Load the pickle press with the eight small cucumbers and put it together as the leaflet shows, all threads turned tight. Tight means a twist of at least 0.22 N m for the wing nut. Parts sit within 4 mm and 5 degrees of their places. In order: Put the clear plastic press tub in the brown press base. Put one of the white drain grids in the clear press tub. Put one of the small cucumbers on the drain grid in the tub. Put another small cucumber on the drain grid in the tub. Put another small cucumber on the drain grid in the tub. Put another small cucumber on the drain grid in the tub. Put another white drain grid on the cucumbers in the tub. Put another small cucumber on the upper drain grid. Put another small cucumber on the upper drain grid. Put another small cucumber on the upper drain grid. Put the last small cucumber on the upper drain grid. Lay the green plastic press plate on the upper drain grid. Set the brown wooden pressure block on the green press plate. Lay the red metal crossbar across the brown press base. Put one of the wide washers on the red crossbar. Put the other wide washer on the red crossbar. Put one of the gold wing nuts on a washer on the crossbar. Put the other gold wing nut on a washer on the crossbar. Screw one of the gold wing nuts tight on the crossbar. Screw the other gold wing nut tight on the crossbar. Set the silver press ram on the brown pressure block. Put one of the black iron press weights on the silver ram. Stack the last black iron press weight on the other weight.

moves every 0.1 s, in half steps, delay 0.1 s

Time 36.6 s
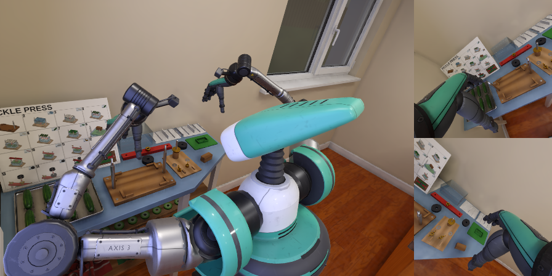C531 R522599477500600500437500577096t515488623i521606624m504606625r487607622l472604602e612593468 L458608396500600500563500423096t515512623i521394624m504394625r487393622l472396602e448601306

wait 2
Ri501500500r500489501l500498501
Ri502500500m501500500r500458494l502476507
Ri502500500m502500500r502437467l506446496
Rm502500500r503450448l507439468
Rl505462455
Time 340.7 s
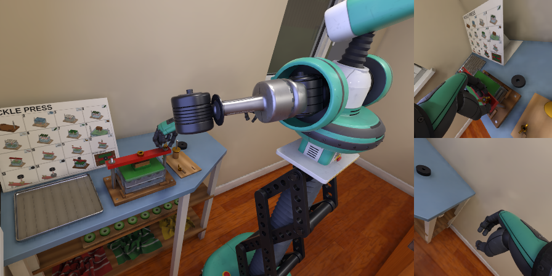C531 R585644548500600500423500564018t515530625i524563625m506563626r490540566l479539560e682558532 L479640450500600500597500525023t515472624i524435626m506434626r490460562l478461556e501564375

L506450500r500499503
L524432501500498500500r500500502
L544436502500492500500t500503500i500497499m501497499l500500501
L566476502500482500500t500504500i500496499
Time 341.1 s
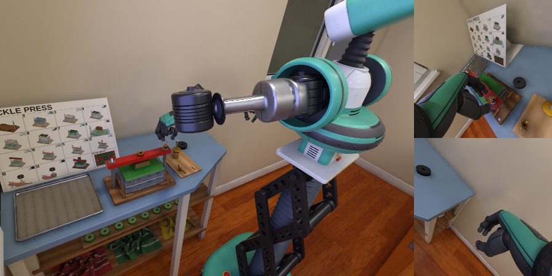C531 R585644548500600500423500564018t515530625i524563625m506563626r490540566l479539560e682558532 L482629450499600500597500526023t515472624i524435626m506434626r490460566l479461559e501562373

L580520504500474500500t500503500
L586550505500472500500m500499500
L581564508500472498500e499540558
L561576515498470498500
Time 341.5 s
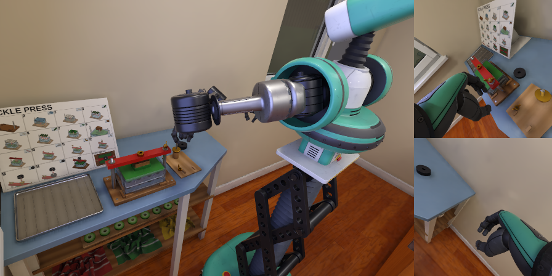C531 R585644548500600500423500564018t515530625i524563625m506563626r490540566l479539560e682558532 L499634451499600501590500543030t515475624i524431625m507431625r490460566l479461560e501566380

L533584524498466500500
L500588534500466500500
L472584538502466500500
L464576534502470498500
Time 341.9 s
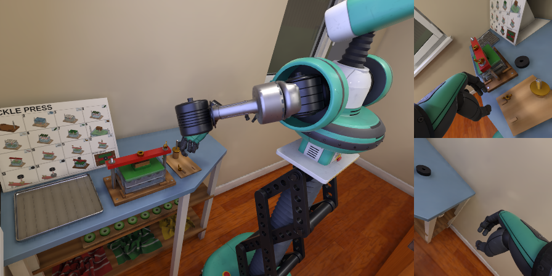C531 R585644548500600500423500564018t515530625i524563625m506563626r490540566l479539560e682558532 L502654458499600500575501567030t515475624i524431625m507431625r490460566l479461560e504579397

L469568528500476500500e517526547
L481556517
L490540507
L498520500502500500500
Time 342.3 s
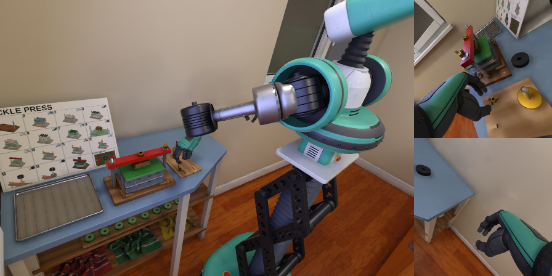C531 R585644548500600500423500564018t515530625i524563625m506563626r490540566l479539560e682559532 L498666462500600499567501574030t515475624i524431625m507431625r490460566l479461560e506583404

hold
hold
hold
hold
L496508498500506500500
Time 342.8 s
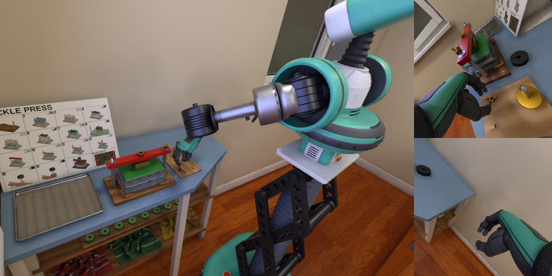C531 R585644548500600500423500564018t515530625i524563625m506563626r490540566l479539560e682559532 L498667462500600500567500575030t515475624i524431625m507431625r490460566l479461560e507584404

L492518496500512500500
L490528493500514500500
L492532492500514500500
L496534496
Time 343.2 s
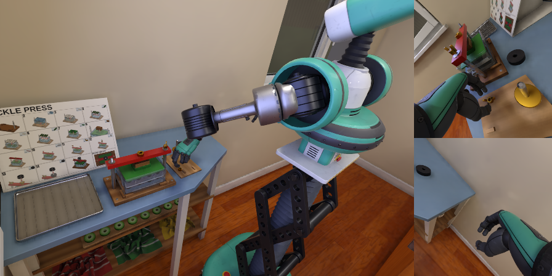C531 R585644548500600500423500564018t515530625i524563625m506563626r490540566l479539560e682559532 L496671461500600500572500570030t515475624i524431625m507431625r490460566l479461560e507585404

L498530500500504500500
L500518500
hold
hold
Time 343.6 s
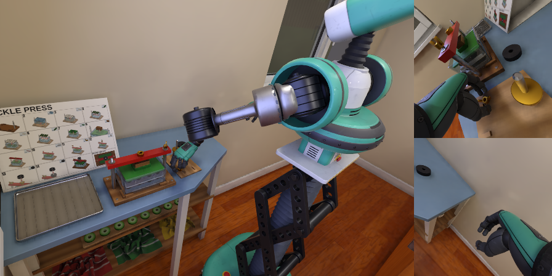C531 R585644548500600500423500564018t515530625i524563625m506563626r490540566l479539560e682559532 L496677461500600500575500567030t515475624i524431625m507431625r490460566l479461560e509587404

Lt500496500i500501500m500502500
Lt500494500i500504500m500505500
hold
Lt500495500i500504500m500505500
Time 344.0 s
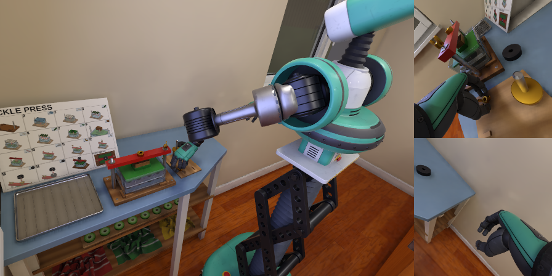C531 R585644548500600500423500564018t515530625i524563625m506563626r490540566l479539560e682559532 L496677461500600500575500567023t515471624i524433625m507434625r490460566l479461560e509587404

Lt500496500i500504500m500505500
Lt500496500m500505500
Lt500495500i500504500m500505500
Lt500500499i500504500m499500500
